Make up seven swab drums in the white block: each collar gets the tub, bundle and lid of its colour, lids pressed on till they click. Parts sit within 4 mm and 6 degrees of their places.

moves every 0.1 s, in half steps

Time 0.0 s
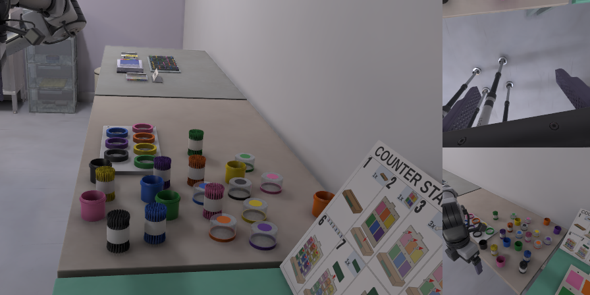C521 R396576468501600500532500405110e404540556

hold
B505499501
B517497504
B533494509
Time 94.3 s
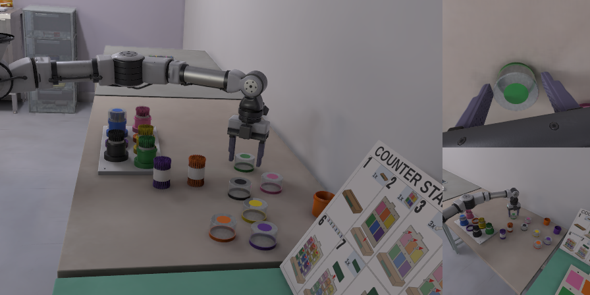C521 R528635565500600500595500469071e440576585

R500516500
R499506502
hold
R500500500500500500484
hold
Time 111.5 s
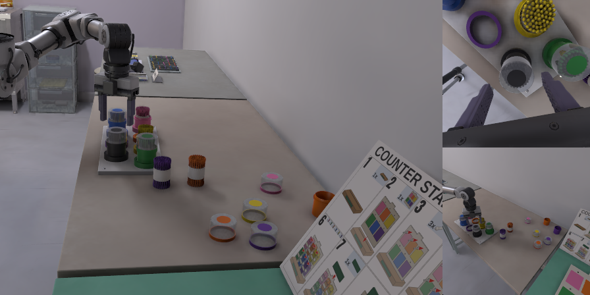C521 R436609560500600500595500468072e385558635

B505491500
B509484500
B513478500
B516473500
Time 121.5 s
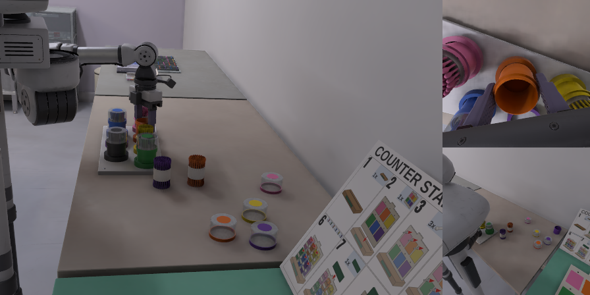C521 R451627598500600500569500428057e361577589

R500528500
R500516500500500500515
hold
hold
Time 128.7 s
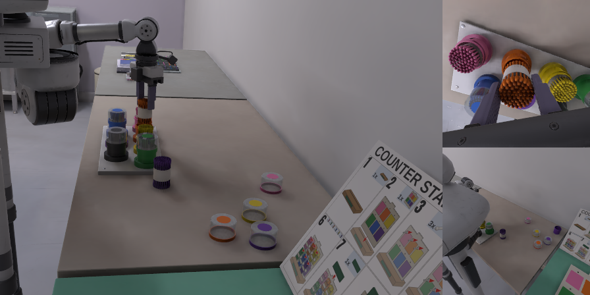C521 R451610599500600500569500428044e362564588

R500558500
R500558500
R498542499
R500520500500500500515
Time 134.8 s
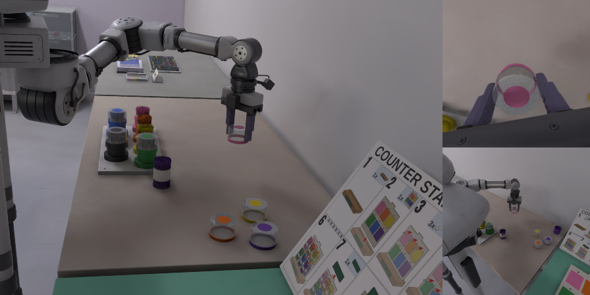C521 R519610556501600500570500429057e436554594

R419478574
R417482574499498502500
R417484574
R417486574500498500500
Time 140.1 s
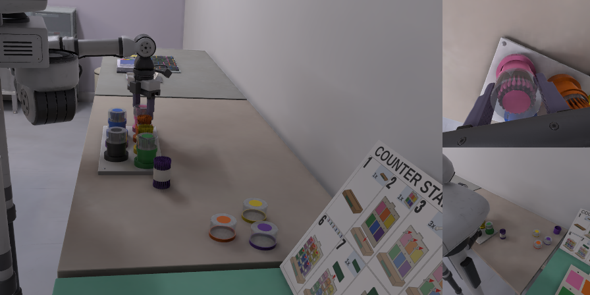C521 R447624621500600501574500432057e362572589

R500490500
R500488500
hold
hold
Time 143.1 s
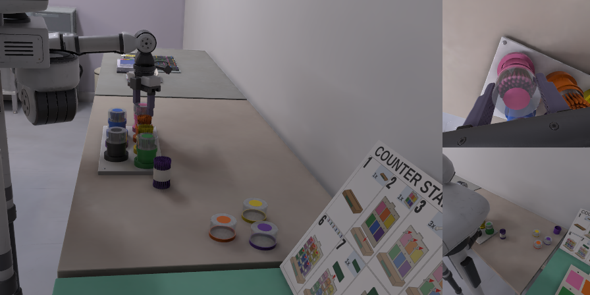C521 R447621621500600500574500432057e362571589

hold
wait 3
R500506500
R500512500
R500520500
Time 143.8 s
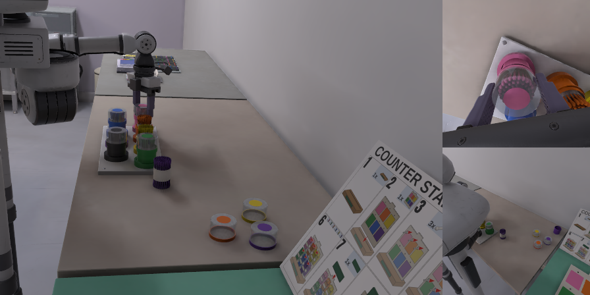C521 R447622621500600500574500432057e362571589

R500522500
R500522500
hold
hold
R500504500
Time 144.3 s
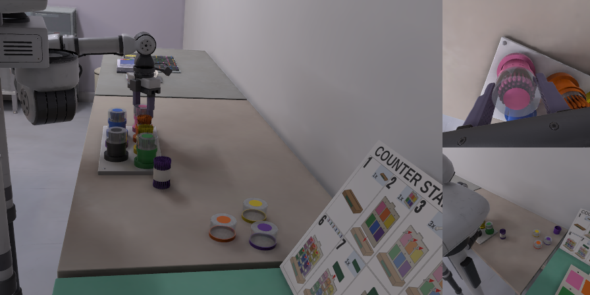C521 R447622621500600500574500432057e362572589

R500490500
R500488500
hold
hold
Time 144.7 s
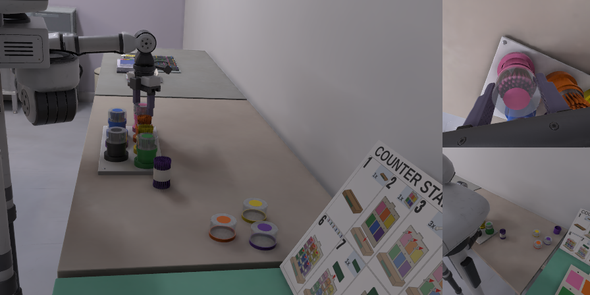C521 R446621621500600500574500432057e362571589

hold
R500504500
R500510500500500500510
R500508500500500500507
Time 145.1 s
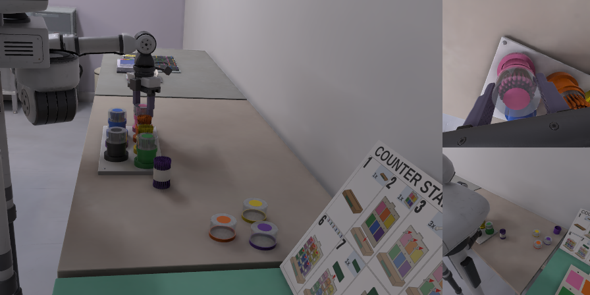C521 R447622621500600500574500432057e362571589

hold
R500500500
R500496500
R500476500
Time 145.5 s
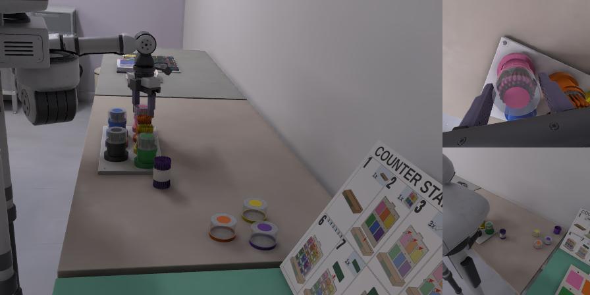C521 R446621621500600500574500432064e362571589

R500456500
R500454500
R501466498
R502482501
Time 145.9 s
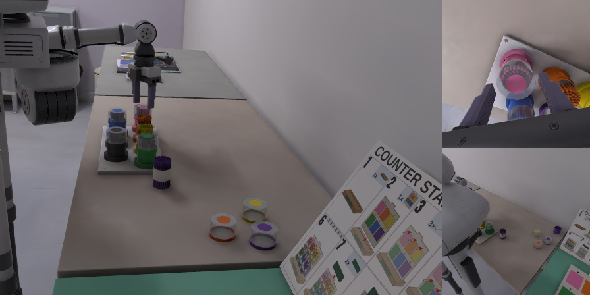C521 R447613621500600500574500432064e362567589

R500494500
hold
R500500500500500500460
R500500500500500500460
R500500500500500500460
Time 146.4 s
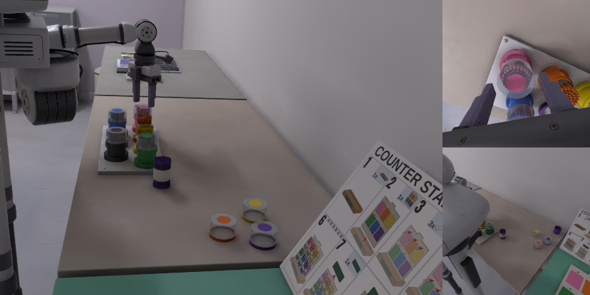C521 R447613621500600500574500432063e363567589

hold
R500502500500500500474
hold
hold
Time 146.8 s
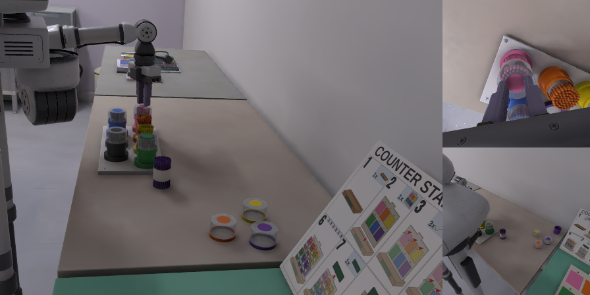C521 R447613621500600500574500432023e362567589

hold
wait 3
R500508500
R500516500
R500522500
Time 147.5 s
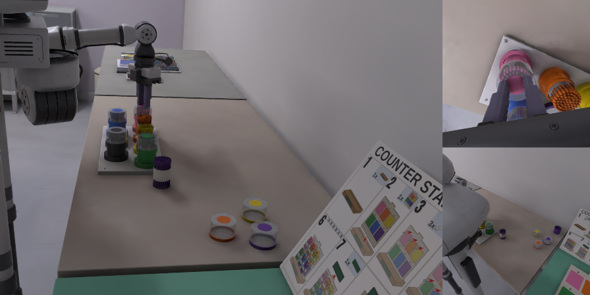C521 R447614621500600500574500432023e362567589

R500524500
R500532500
R500536500
R500538500
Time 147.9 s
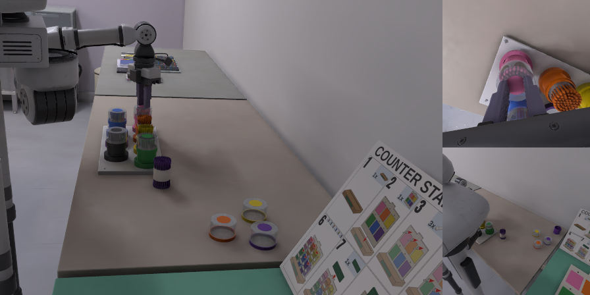C521 R447614621501600501574500432023e362568589

hold
hold
R500514500
R500496500
R500490500
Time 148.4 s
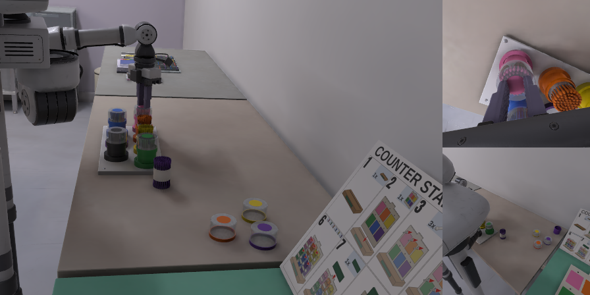C521 R447614621500600500574500432023e362568589

R500488500500500500540
R500492500500500500540
R500498500500500500540
R500500500500500500540
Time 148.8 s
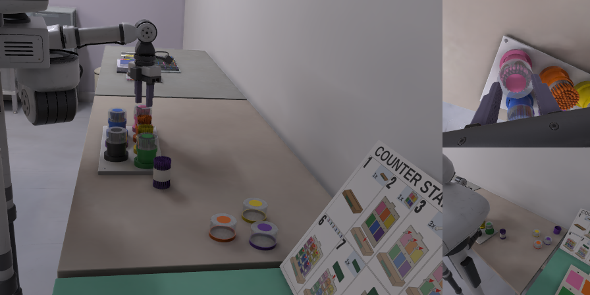C521 R447613621500600500574500432051e363567589

R500500500500500500528
hold
hold
hold
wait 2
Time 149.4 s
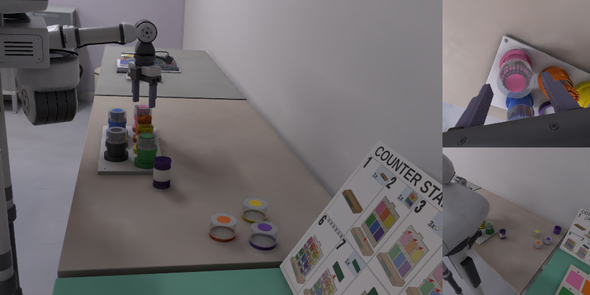C521 R447613621500600500574500432072e363567589

R498522499
R498542499
R499544502
R501532503
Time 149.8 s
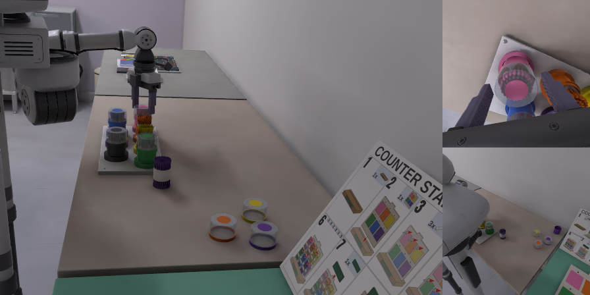C521 R446619621500600500574500432072e362570589

R501518498
hold
R500500500
R499500502500500500484
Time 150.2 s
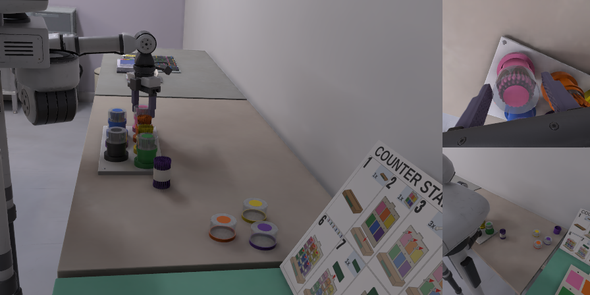C521 R447621621500600500574500432072e362571589

hold
R500500500
hold
hold
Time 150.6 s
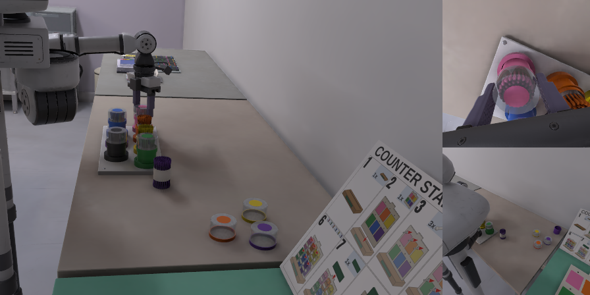C521 R446621621500600500574500432057e362571589

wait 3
R500494500
R500490500
R500490500
hold
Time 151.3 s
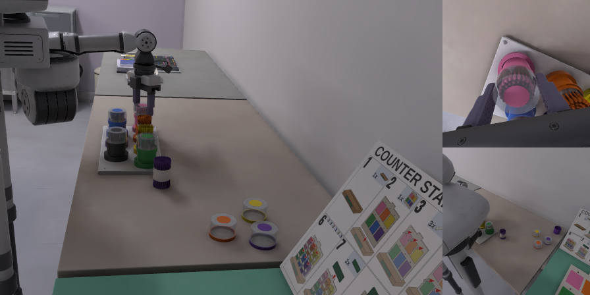C521 R446620621500600500574500432057e362570589

hold
hold
R500506500
R500512500500500500514
R500510500
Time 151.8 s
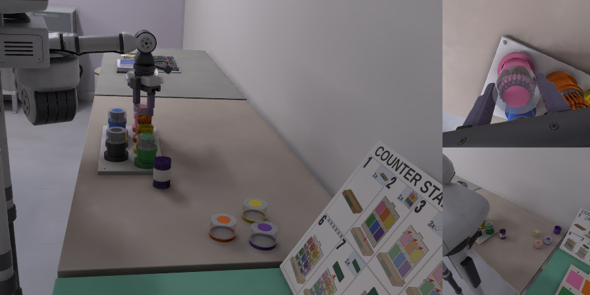C521 R447621621500600500574500432057e362571589

hold
hold
hold
hold
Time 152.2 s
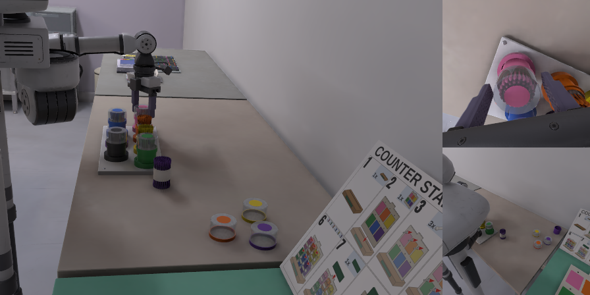C521 R446621621500600500574500432071e362571589

hold
hold
R501466496
R506434489
R528436459
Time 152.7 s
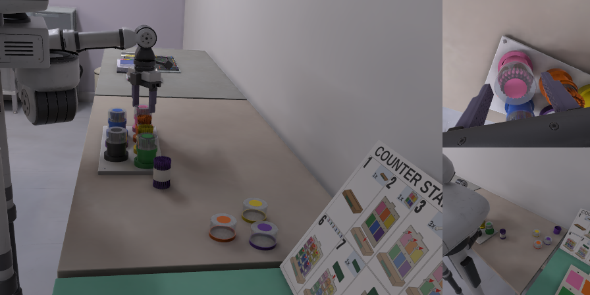C521 R447615620500600500574500432071e362568589

R551462425
R563480406
R564486402
R564492402e549474516
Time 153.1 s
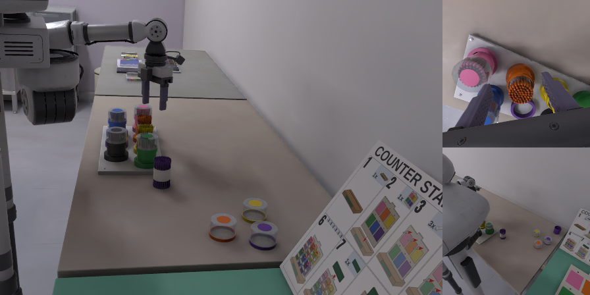C521 R459609602500600500574501432071e369562592

R566496403
R566498403
R566498403
R564500402
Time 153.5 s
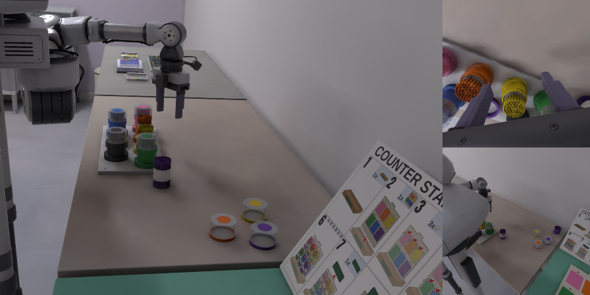C521 R472608582500600501574501432071e383557595

R564502402
R567502401
R566504403e599474503
R564504402e601474497
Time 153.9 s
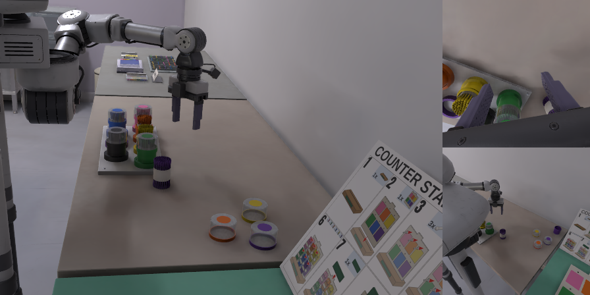C521 R486609562499600501574501432071e403552597

R564506402e610498498
R564508402e617520496
R566510403
R566510403
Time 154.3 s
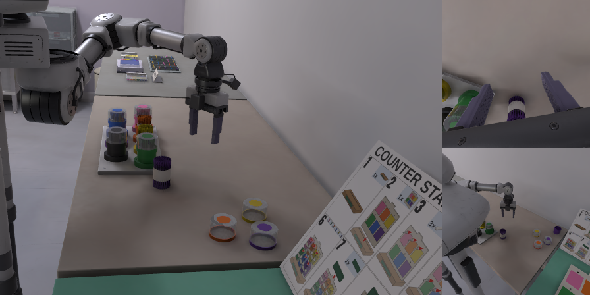C521 R499610541499600500574501432071e427553596

R564510402
R563514404
R563516404
R563518404
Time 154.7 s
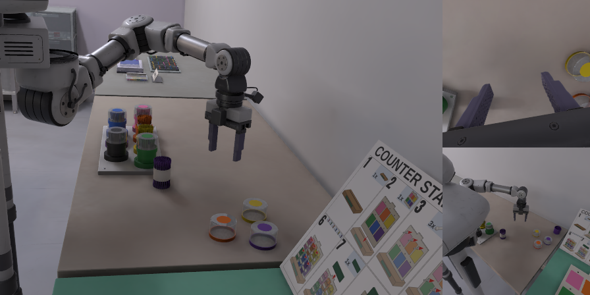C521 R513613521500600500574501432071e450552586

R563522404
R563528406
R559534409
R549542424
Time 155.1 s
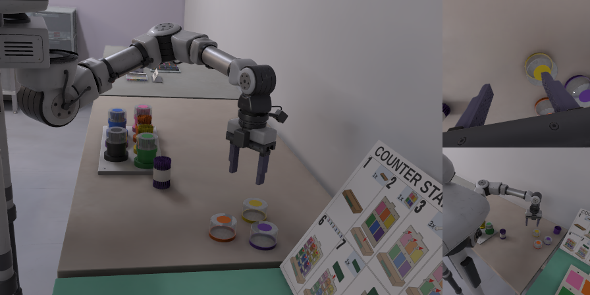C521 R525619501500600501574501432071e470554572

R535546445
R519532473
hold
hold
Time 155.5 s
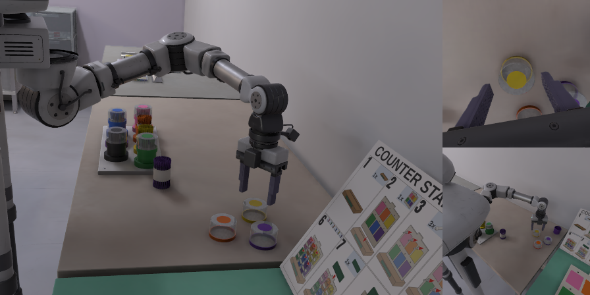C521 R530625494500600500574500432071e477558566

hold
R500528500
R500556500
R500558500
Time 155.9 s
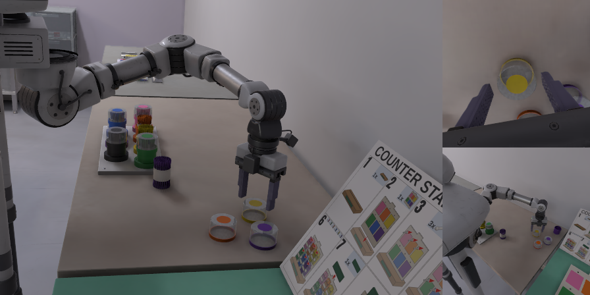C521 R530631494500600500574500432071e477560567

R501538498
R500518500
hold
hold
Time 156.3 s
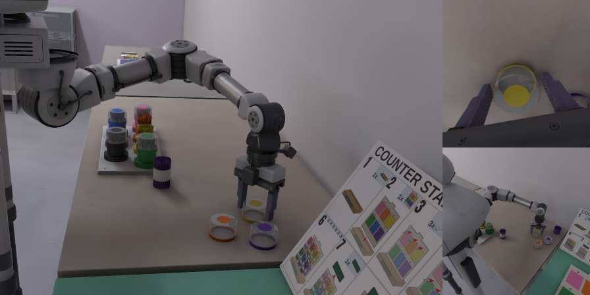C521 R530636494500600500574500432071e478563566

R500500500500500500484
hold
hold
hold
hold
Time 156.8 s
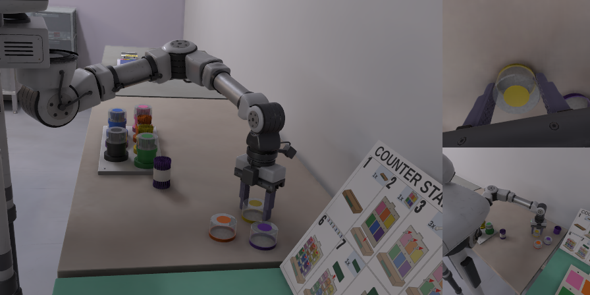C521 R530636494500600500574500432057e478563566

hold
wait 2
R496466505
R490432511
R472414530
